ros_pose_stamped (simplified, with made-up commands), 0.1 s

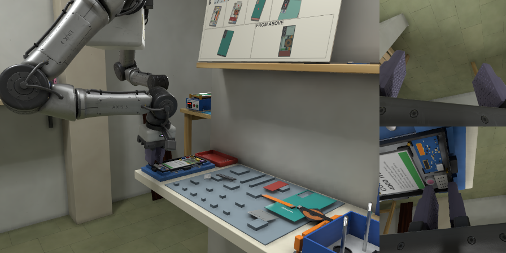R 119 -256 36, -12 21 -97, -86 -50 0, 17. L 140 235 49, 0 0 -100, 0 100 0, 94. Base. Camera 122 -1128 314, 11 97 -21, 99 -11 1
right_pose: {position: {x: 0.1192, y: -0.2555, z: 0.0364}, orientation: {x: -0.860, y: 0.495, z: 0.105, w: 0.062}}
right_gripper: {position: 0.0174}
left_pose: {position: {x: 0.1401, y: 0.2347, z: 0.0486}, orientation: {x: 0.000, y: 1.000, z: 0.000, w: 0.000}}
left_gripper: {position: 0.0940}
base: {forward: 0.0000, left: 0.0000, turn_left: 0.000}

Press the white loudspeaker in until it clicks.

right_pose: {position: {x: 0.1192, y: -0.2555, z: 0.0264}, orientation: {x: -0.860, y: 0.495, z: 0.105, w: 0.062}}
right_gripper: {position: 0.0004}
left_pose: {position: {x: 0.1400, y: 0.2350, z: 0.0488}, orientation: {x: 0.000, y: 1.000, z: 0.000, w: 0.000}}
base: {forward: 0.0001, left: 0.0000, turn_left: 0.000}
